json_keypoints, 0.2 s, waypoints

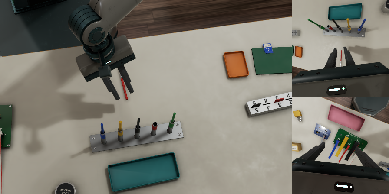R 603 -399 175, 0 0 -100, 0 100 0, 128. L 689 97 99, 27 21 -94, 8 -98 -19, 29. Camera 1145 -68 1258, -34 17 -93, 34 94 5
{"right": {"points": [603.0, -398.9, 294.6, 602.9, -472.7, 174.5, 602.9, -324.7, 174.8]}, "left": {"points": [655.8, 71.7, 211.3, 690.7, 72.8, 94.0, 686.8, 120.3, 103.3]}}

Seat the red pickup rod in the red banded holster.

{"right": {"points": [603.0, -398.8, 294.5, 602.9, -472.7, 174.5, 602.9, -324.7, 174.6]}, "left": {"points": [683.0, 105.2, 182.6, 670.4, 87.3, 62.2, 674.2, 135.6, 64.4]}}
